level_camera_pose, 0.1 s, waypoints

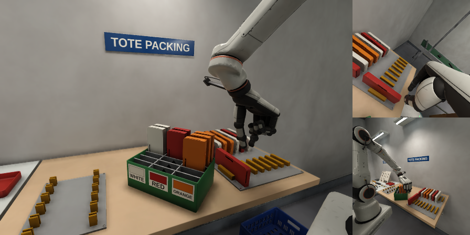R 253 224 564, 1 100 -1, 92 0 38, 3, tips 21 48 177, 22 84 178, 9 62 106, -14 57 94, -30 56 84. Base. Camera 395, 0 24 97, 100 -2 0
R563556391501600499592500538003t500500500i500500500m500500500r500500500l500500500 B500500500

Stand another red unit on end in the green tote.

R566566391501600500593499536003i499501500m500500498l500500499
